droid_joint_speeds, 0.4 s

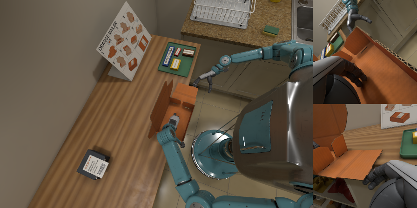R joints -15 53 -12 98 115 -36 -16, 341 -263 886, -10 80 -58, 99 8 -7, 75, tips 15 2 124, 21 92 125, 4 92 125. L joints 58 25 -73 80 84 -56 -51, 461 33 917, 8 -1 -100, 6 100 0, 71, tips 15 -4 124, 21 -91 125, 4 -88 125. Torso joints 405. Base. Camera 434 241 1762, 18 -34 -92, -95 -31 -7

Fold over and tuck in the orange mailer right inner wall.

[0.30, -0.06, -0.53, 0.27, -0.61, 0.40, 0.71, 0.21, 0.000, 0.000, 0.000, 0.000, 0.000, 0.000, 0.000, 0.000, 0.000, 0.00, 0.00, 0.00, 0.00, 0.00, 0.00, 0.00, 0.26, 0.003, -0.002, 0.002, 0.000, 0.003, 0.003, 0.003, -0.004, -0.001, 0.000, 0.000, 0.000, 0.000]
